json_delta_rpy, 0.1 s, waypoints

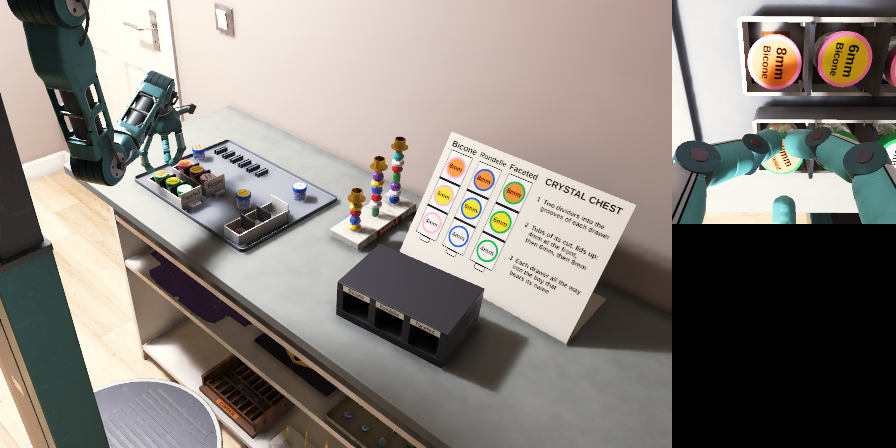R 378 193 928, 0 0 -100, -50 -86 0, 33, tips 0 -11 153, 8 5 152, -47 27 153. Base. Camera -388 -1073 1728, 62 54 -57, 68 -74 3

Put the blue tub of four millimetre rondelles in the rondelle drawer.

{"arm": {"position": {"x": 0.0, "y": -0.1, "z": 15.5}, "rotation": {"roll": -0.1, "pitch": -0.1, "yaw": 0.6}, "grip": 0.23, "thumb": {"thumb_x": 0.0, "thumb_y": -0.1, "thumb_z": 0.0}, "index": {"index_x": -0.9, "index_y": -0.5, "index_z": -0.9}, "middle": {"middle_x": -0.3, "middle_y": 0.2, "middle_z": 0.5}}}
